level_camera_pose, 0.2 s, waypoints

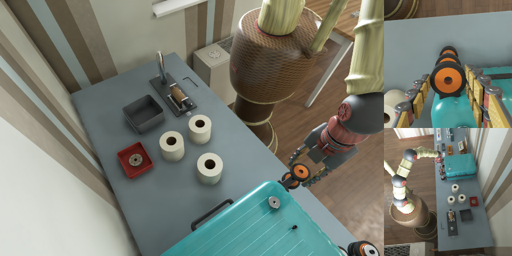R 311 591 248, -1 100 2, 52 2 -86, 52. Base. Camera 828, -1 83 56, 100 2 0
R578648312499600502552502414052 B500500500

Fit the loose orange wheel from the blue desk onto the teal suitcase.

R578650312500600500552500415043
